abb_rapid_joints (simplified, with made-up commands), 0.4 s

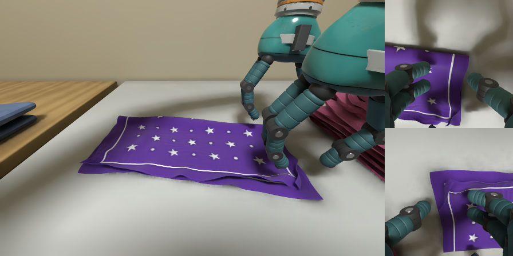R joints 82 62 -64 141 72 -92 13, 343 -138 48, 13 2 -99, 12 99 4, 42, tips 0 -30 145, 12 29 146, -12 29 147. L joints 108 4 -71 53 -92 95 -26, 465 -145 48, -13 6 -99, -11 -99 -5, 42, tips 0 30 145, 12 -29 147, -12 -29 146. Torso joints 423. Base. Head 0 31. Camera 191 0 178, 85 0 -52, 0 -100 0
T_ROB_R: MoveAbsJ [82.1,62.0,-63.5,140.9,72.5,-92.0,12.8], v10, fine, tool0;
T_ROB_R: g_MoveTo 41.8;
T_ROB_R: Set_thumb [0.0,-29.8,145.3];
T_ROB_R: Set_index [11.5,29.1,146.4];
T_ROB_R: Set_middle [-11.5,29.0,146.5];
T_ROB_L: MoveAbsJ [107.9,4.4,-71.2,52.8,-92.4,94.6,-25.9], v10, fine, tool0;
T_ROB_L: g_MoveTo 42.4;
T_ROB_L: Set_thumb [0.0,30.3,145.4];
T_ROB_L: Set_index [11.5,-29.1,146.5];
T_ROB_L: Set_middle [-11.5,-29.3,146.4];
Set_torso [423.2];
Set_base [0.0,0.0,0.0];
Set_head [0.1,31.4];

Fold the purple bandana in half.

T_ROB_R: MoveAbsJ [80.2,62.1,-64.9,140.4,69.5,-90.9,12.0], v40, fine, tool0;
T_ROB_R: Set_thumb [0.0,-30.1,145.4];
T_ROB_R: Set_index [11.5,28.6,146.8];
T_ROB_R: Set_middle [-11.5,28.9,146.7];
T_ROB_L: MoveAbsJ [107.1,2.0,-72.1,49.8,-93.2,93.0,-26.8], v50, fine, tool0;
T_ROB_L: g_MoveTo 42.6;
T_ROB_L: Set_thumb [0.0,30.4,145.4];
T_ROB_L: Set_index [11.5,-29.6,146.5];
T_ROB_L: Set_middle [-11.5,-29.4,146.4];
Set_base [0.1,-0.2,0.0];
